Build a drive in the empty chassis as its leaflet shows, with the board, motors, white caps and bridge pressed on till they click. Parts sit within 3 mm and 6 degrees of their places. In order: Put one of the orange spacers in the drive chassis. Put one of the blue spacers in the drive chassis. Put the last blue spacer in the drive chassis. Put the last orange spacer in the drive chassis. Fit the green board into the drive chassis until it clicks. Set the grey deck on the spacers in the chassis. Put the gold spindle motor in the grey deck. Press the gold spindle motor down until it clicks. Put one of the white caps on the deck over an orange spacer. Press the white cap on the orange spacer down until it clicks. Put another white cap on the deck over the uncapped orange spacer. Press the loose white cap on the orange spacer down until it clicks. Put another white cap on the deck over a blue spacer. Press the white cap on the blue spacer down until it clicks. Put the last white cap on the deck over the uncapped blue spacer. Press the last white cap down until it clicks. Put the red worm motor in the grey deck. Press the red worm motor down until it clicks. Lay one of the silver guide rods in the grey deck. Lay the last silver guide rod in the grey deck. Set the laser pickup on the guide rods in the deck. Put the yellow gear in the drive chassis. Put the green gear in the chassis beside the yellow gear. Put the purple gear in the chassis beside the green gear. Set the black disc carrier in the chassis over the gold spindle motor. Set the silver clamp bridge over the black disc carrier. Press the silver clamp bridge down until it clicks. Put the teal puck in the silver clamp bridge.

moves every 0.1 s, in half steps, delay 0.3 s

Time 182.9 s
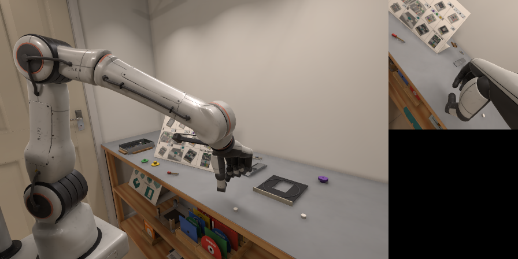C513 R523587395503600508545492589008t525545655i525588657m509562605r486557594l469556584e418484371

R502522499
R498510501
hold
hold
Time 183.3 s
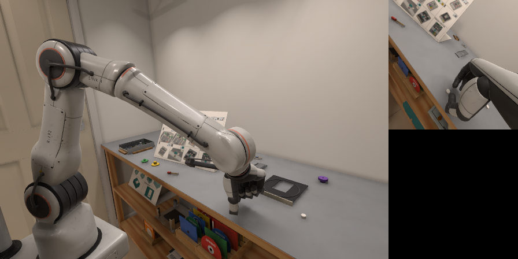C513 R528599389502600508543492590008t525545655i525588657m509562605r486557594l469556584e430487368

hold
hold
hold
R497498503
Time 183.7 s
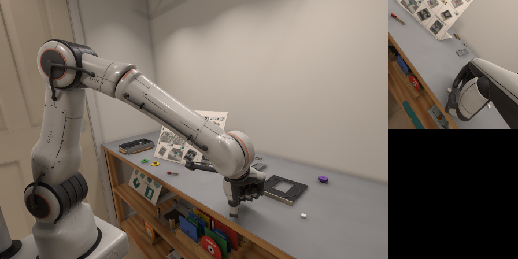C513 R528601389503600507543492590008t525545655i525588657m509562605r486557594l469556584e430487368

hold
hold
hold
R498502508
R497504514
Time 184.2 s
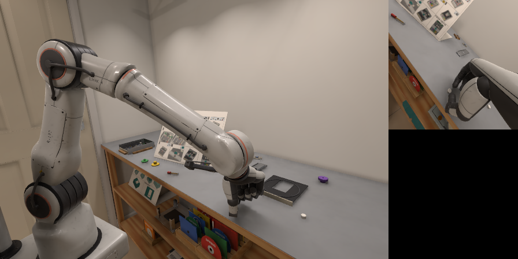C513 R528601389503600507543492590008t525545655i525588657m509562605r486557594l469556584e430487368

R495508511
R497510503
R500510500
R500508500
hold
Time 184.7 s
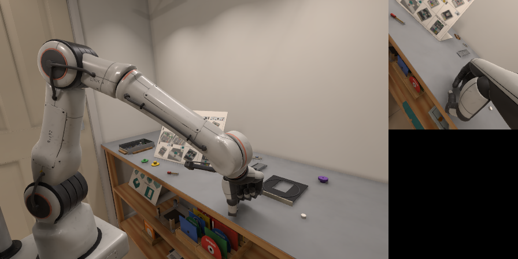C513 R528602391503600507543492590008t525545655i525588657m509562605r486557594l469556584e430487369

hold
hold
R498500500t500505500i501495500
hold
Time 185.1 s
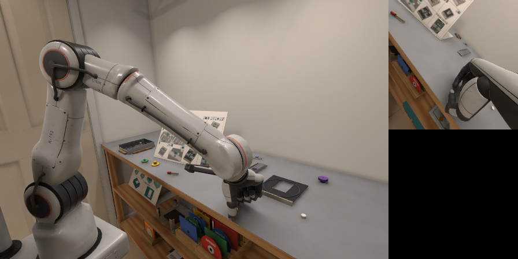C513 R528604391503600507543492590008t525545655i525588657m509562605r486557594l469556584e431488368

Rt500504500i500495500
Rt500503500i500495500
Ri500495500
Rt500503500i501494500
Rt500499500i500499499
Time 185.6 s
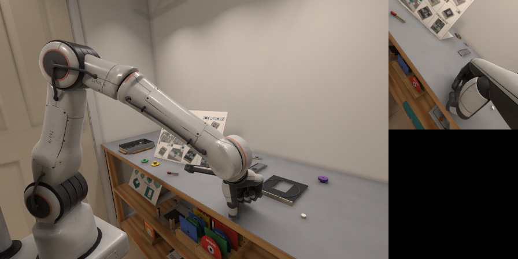C513 R528604391503600507543492590001t525550655i526582657m509562605r486557594l469556584e431488368

Rt500502499i500497498m500500499r500500498l501500499
Rt500503498m500499495r500500496l501501496
Rr500500496
Rm500500495r500500496l501501496
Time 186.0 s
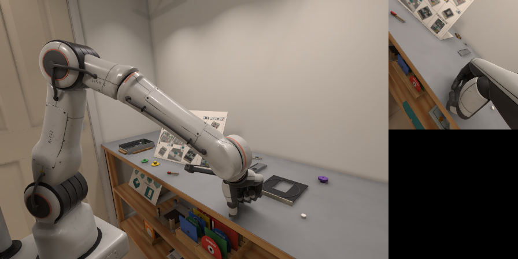C513 R528604391503600507543492590000t525551655i526579657m509562605r486557594l469556584e431488368

Rm500500495r500500496l500501497
Rr500501496l500501497
Rm500501496r500501497l500500497
hold
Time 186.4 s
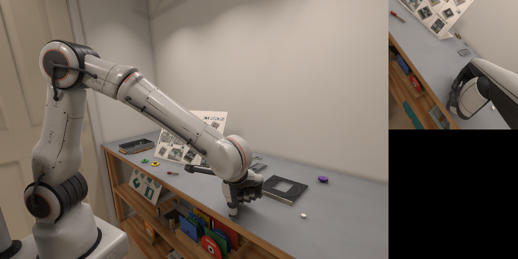C513 R528604391503600507543492590000t524551655i526579657m509562599r486557589l470557579e431488368

R498490501r500502498
R497476503
R488464516
R473460535
